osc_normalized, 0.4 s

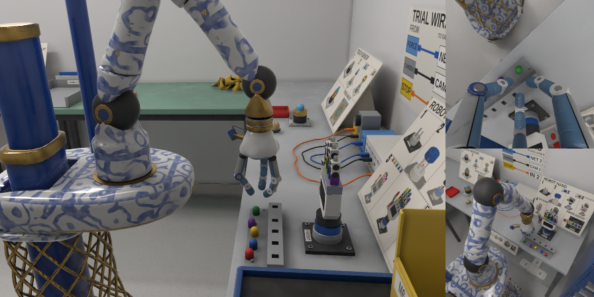R 403 -70 877, 0 0 -100, 97 25 0, 26, tips 0 -21 146, 18 10 147, -18 11 147. Base. Camera 378 -903 1311, -7 93 -37, 100 6 -4

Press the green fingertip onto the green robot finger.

[-0.037, 0.031, -0.160, -0.004, 0.001, -0.046, 0.63, 0.000, 0.000, 0.000, 0.000, 0.000, 0.000, 0.000, 0.000, 0.000, 0.000, 0.000, 0.000]
